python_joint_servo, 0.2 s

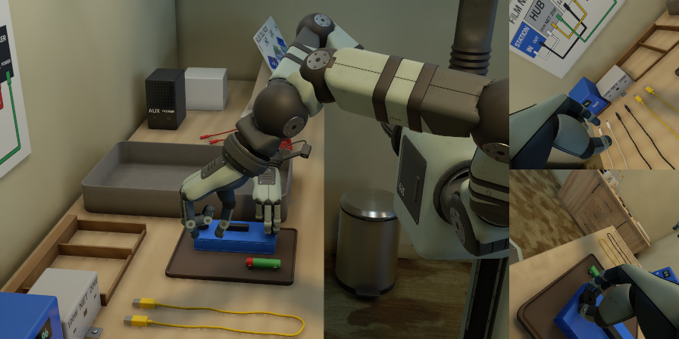R joints 135 36 48 125 21 -21 -81, 382 -53 49, 0 -1 -100, 6 100 -1, 18, tips 12 25 104, 20 55 105, 5 56 105, -8 36 47. L joints 164 41 39 106 59 -19 -33, 499 268 221, 0 0 -100, -100 0 0, 11, tips 13 -23 104, 13 -56 105, 5 -37 62, -8 -34 56. Torso joints 554. Base. Camera 470 987 630, -5 -91 -40, -100 5 1
right.servo_j([2.357, 0.631, 0.833, 2.176, 0.362, -0.361, -1.407])
right.gripper.move(0.018)
right.move_thumb(0.012, 0.025, 0.104)
right.move_index(0.020, 0.055, 0.105)
right.move_middle(0.005, 0.056, 0.105)
right.move_ring(-0.008, 0.036, 0.047)
left.servo_j([2.855, 0.719, 0.680, 1.843, 1.033, -0.335, -0.569])
left.gripper.move(0.011)
left.move_thumb(0.013, -0.023, 0.104)
left.move_index(0.013, -0.056, 0.105)
left.move_middle(0.005, -0.037, 0.062)
left.move_ring(-0.008, -0.034, 0.056)
torso.move(0.554)
base.move(0.000, 0.000, 0.000)

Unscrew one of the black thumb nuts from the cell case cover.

right.servo_j([2.301, 0.527, 0.816, 1.985, 0.323, -0.723, -1.803])
right.gripper.move(0.003)
right.move_thumb(0.014, 0.036, 0.101)
right.move_index(0.019, 0.050, 0.104)
right.move_middle(0.005, 0.050, 0.103)
left.servo_j([2.855, 0.720, 0.679, 1.844, 1.032, -0.334, -0.568])
left.move_index(0.012, -0.057, 0.106)
